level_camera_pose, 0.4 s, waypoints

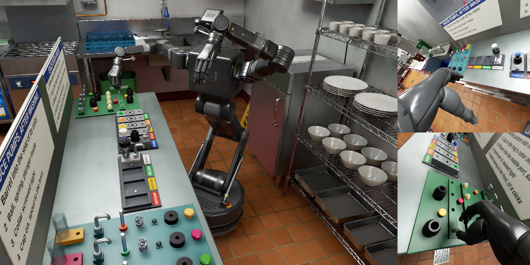R -517 729 1852, 0 100 -1, -19 -1 -98, 22, tips 16 28 125, 23 65 125, 6 65 125, -10 40 66, -22 39 59. L 27 429 1228, 0 100 0, 50 0 86, 96, tips 15 12 123, 21 -106 124, 4 -106 125, -13 -107 122, -28 -104 102. Base. Camera 1705, 1 50 87, 100 -2 0
R371682713500600499481499402022t500500500i500500500m500500500r500500500l500500500 L507607557500600500550500586096t500500500i500500500m500500500r500500500l500500500 B500500500

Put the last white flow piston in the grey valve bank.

R370684714500600500482500402022r500500499l501500499
